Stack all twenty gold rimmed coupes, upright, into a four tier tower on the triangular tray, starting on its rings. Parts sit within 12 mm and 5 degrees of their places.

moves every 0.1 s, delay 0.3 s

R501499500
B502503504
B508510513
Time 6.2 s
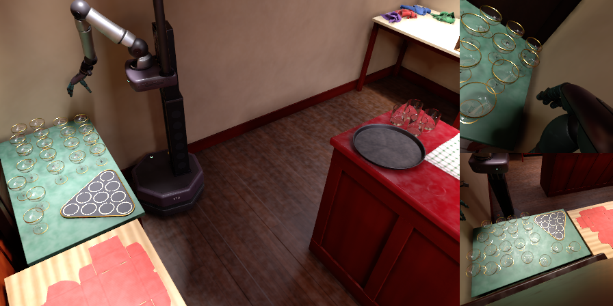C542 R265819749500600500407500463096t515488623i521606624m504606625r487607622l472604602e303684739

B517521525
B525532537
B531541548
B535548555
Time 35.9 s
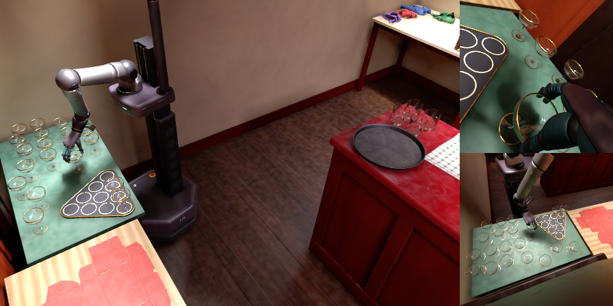C542 R292839625500600500448501415079t514514628i524608622m505609624r490541557l479541552e322711611

R537488438499477500500
R538493437500478500500
R539497438500478500500
R540500438499478500500e529496493
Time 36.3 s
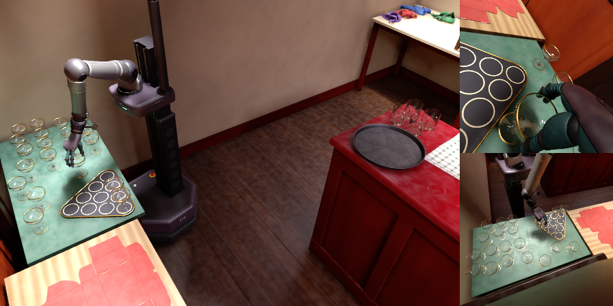C542 R302832608500600500468500405079t514514628i524608622m505609624r490542556l478541551e333702610

R540502439499478500500e526502492
R541506440499478500500e524506490
R543509441499478500500e520510490
R544512446499478500500e517515488
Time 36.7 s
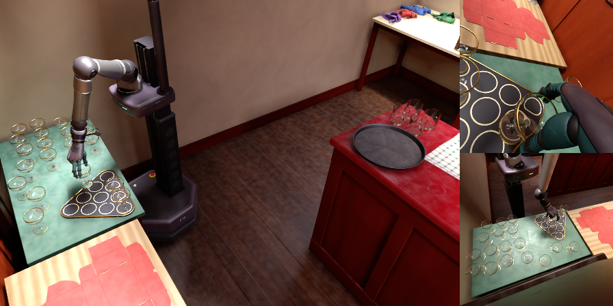C542 R316832585500600500496500400079t514514628i524608622m505609624r490542556l478541551e346698608

R544516452499478500500
R538518464500481500500
R530519476499485500500
R519516488499491500500
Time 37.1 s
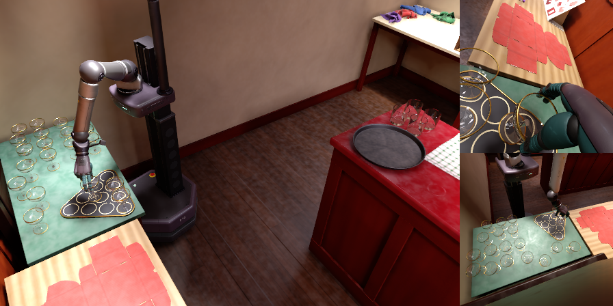C542 R330836566500600500521500402079t514514628i524608622m505609624r490542556l478541551e352702604

R511509496499495500500
hold
R501500501
hold
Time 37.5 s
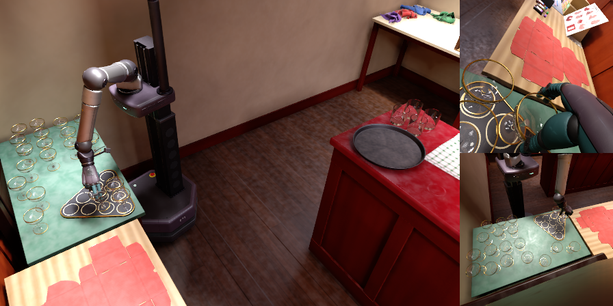C542 R339841560500600500534500406079t514514628i524608622m505609624r490542556l478541551e354708601

Rt502543493m501480502r500501500
hold
hold
hold
hold
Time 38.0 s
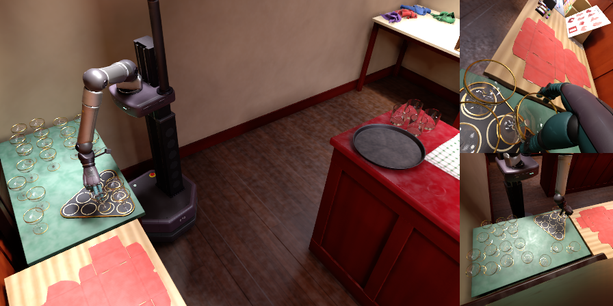C542 R339842560500600500535500406079t514514628i524608622m505609624r490543556l478541551e354708601

hold
R503504504500500502500
R505509506501500503500
R507512507501500503500
R507512507501500503500
R505510505
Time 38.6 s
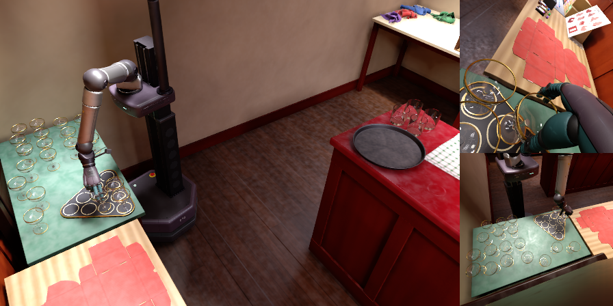C542 R339843560498600500535501406079t513514628i524608622m506609624r490543556l478541551e355709600

R503509503
hold
hold
hold
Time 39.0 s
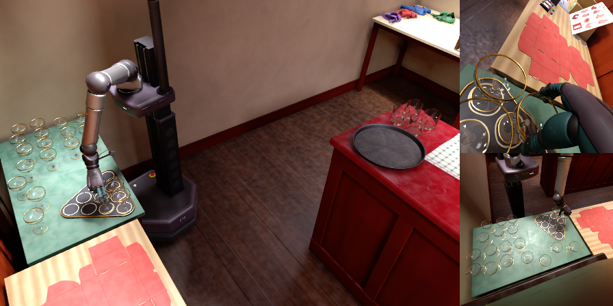C542 R341847562496600501535503406079t513514628i524608622m506609624r490543556l478541551e357712599

Rt502533497i499483504m501485502
Rt500511500i499494502m500495501
R500500501t500499500i500501500m499500500
Rt500499500i500503500m499500500
Ri500503500m500499500
Rt500499500
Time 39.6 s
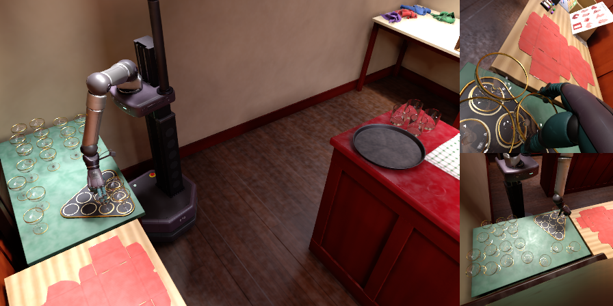C542 R341847562496600501534502406083t513512627i525609622m506609624r490543556l478541551e357712599

Rt500497500i499501500r500500501l500500501
Rt501497500
hold
hold
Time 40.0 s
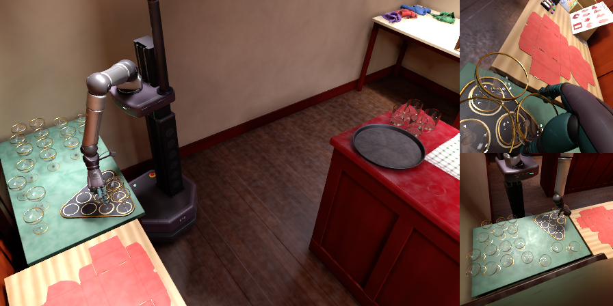C542 R341847562496600501535502406087t513510628i525613621m505609624r490543556l478541551e357712599

Rt500500499
hold
hold
R500494501500501500500t500500501
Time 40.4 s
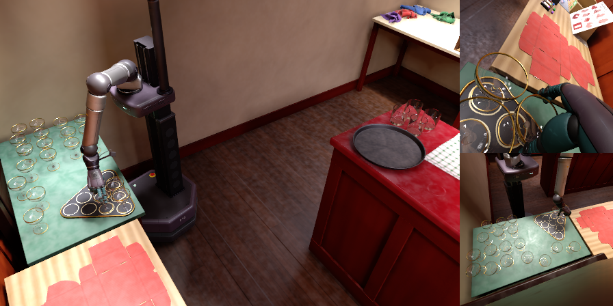C542 R341847562496600501535502406089t514507627i524613621m505609624r490543557l478542552e357712599

R498487501500502500500
R491476501499506500500t500496500r500499501l500499501
R481469502499510500500t501490499i500498501m501499501r500498504e499474511
R465469502499514500500t501487498i500497502m501498501r500499504l501498503
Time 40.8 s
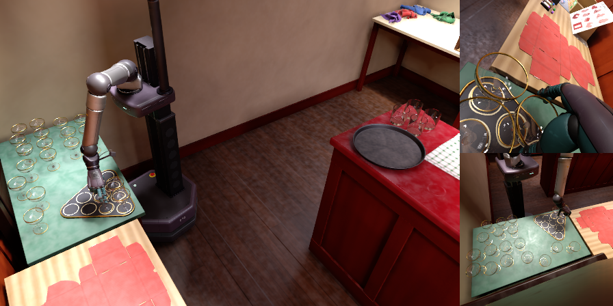C542 R341847562496600501534502406089t514507627i524612622m505609624r490543557l478542552e357711599

R452475503499516500500t501488497i500496502r500500504l501498503
R439485503499518500500t501491498i500497502r500501503l501499505
R432492503499519499500t500494498r500500502
R428497503499519499500t500496499i500498501r500500502l500501503
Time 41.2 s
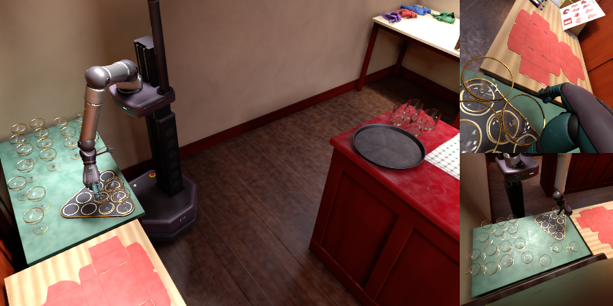C542 R334838562496600501523502403096t514497625i524609623m506608625r490541561l478540554e355704603

R427499503499519499500l500500502e464510505
R426499503499518499500r500499501e465512505
R426499503499518500500r500499501
R426498503499518500500
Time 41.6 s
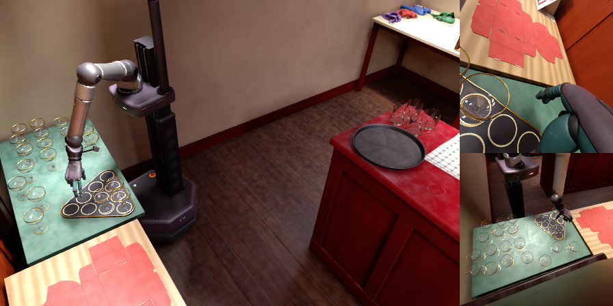C542 R312835562497600500502500400096t515488623i524606624m506607625r490542564l479539559e343704605

R426498503499519500500r500499501
R427498503499519499500
R430500503499519499500
R437507502499518499500
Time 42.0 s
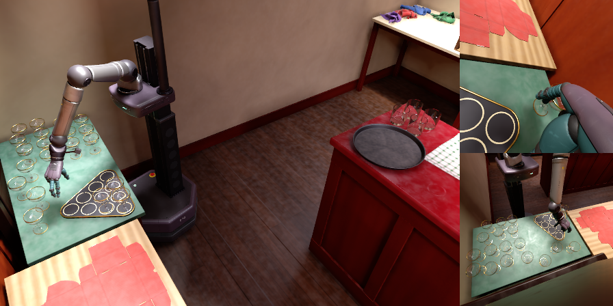C542 R288835562498600500482500402096t515488623i524606624m506607625r490541565l478539559e331709607

R446516502500517500500
R462520502500514500500
R476520501500511500500
R489513501
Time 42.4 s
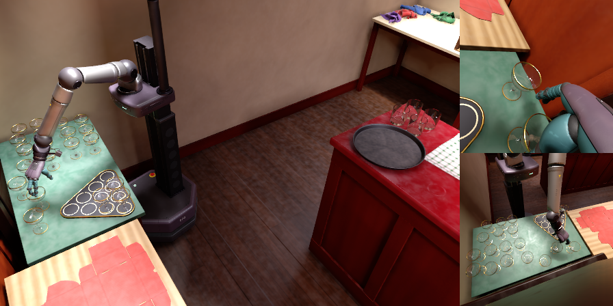C542 R265836563500600500461500408096t515488623i524606624m506607625r490540566l478539559e321715610

R496507501
Re501505498
hold
hold
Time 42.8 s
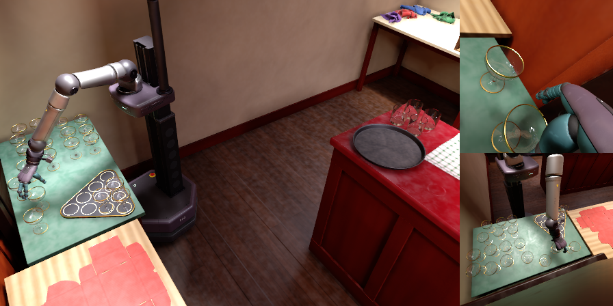C542 R257842563500600500451500413096t515488623i524606624m506607625r490540566l478539559e317721610

hold
R500512501499500500500t500511501i500488501m500487500
R500522501
R500523501t500507500i500493500m500488500
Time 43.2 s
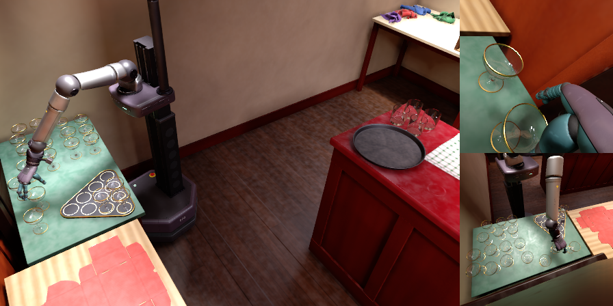C542 R257843563500600500450500413096t515488623i524606624m506607625r490540566l478539559e318722610

R500514501t500505500i500501500
R500506501t500505501i500498500m500499500
Rt500510502i500495501m500497501r500500498l500501498
Rt500513502i500494501m500495501r500500497l501500497
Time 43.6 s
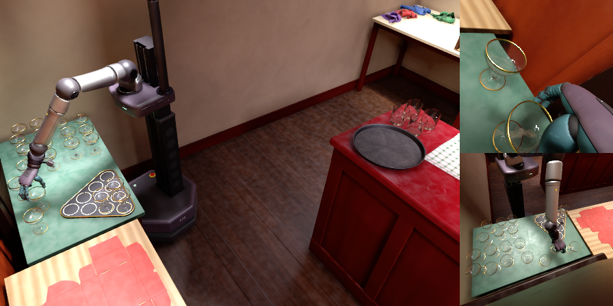C542 R257849563500600500451500413083t515497624i524596625m506594625r490540566l478539559e317727610

Rm500494500r500500497l501501497
Ri500494501r500500497l501501497
Rr500500497
Rr500500497l500500498
